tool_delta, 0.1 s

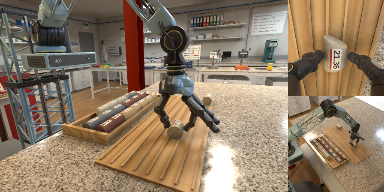R 109 248 514, 4 100 -2, 90 -4 -43, 47, tips 0 -36 176, 30 125 157, 0 34 178, -30 124 157. Base. Camera 301, -1 27 96, 100 3 0

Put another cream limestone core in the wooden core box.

R499499503500500500501t500500500i500500500m500500500r500500500
